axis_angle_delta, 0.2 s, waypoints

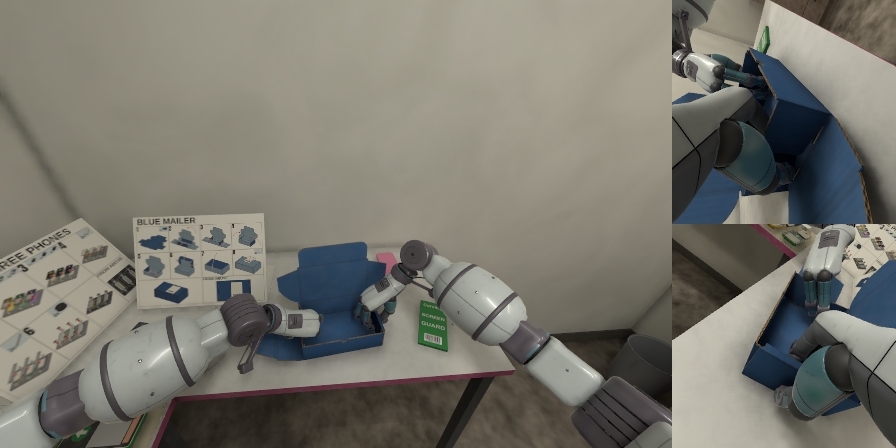R 688 -125 23, -1 -1 -100, -16 99 -1, 4, tips 21 47 152, 29 70 154, 6 72 151. L 680 85 26, 61 3 -80, -6 100 -1, 2, tips 20 -46 153, 28 -70 155, 6 -66 153. Base. Head -1 31. Camera 191 -1 674, 86 -1 -52, -1 -100 0

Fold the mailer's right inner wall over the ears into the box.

right position: 0.0 0.1 -0.2; rotation: 0.11 0.05 0.99 0.2; gripper: 0.0; thumb: 0.3 2.9 -1.2; index: 0.0 -2.2 -0.9; middle: 0.0 -0.4 -0.1
left position: 0.0 0.0 -0.2; rotation: 0.37 0.89 -0.26 0.2; gripper: 1.0; thumb: 0.1 0.5 0.0; index: 0.0 -0.7 0.0; middle: 0.0 -0.8 0.1
